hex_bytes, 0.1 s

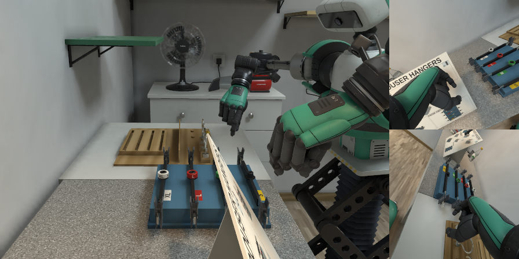R 132 305 979, -9 100 1, -33 -2 -95, 22, tips 15 21 124, 15 73 126, 6 44 74, -10 40 66, -21 39 59. L 153 203 457, -4 97 25, 100 4 2, 12, tips 15 -28 124, 15 -66 125, 7 -43 74, -10 -41 66, -21 -40 59. Base. Camera 421, 1 30 95, 100 -2 0

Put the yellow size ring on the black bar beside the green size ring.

7896F47FD81E82486DC53800800800800800800800800800800800800800800800800800800800800800DE9800800800800800800800800800800800800800800800800800800
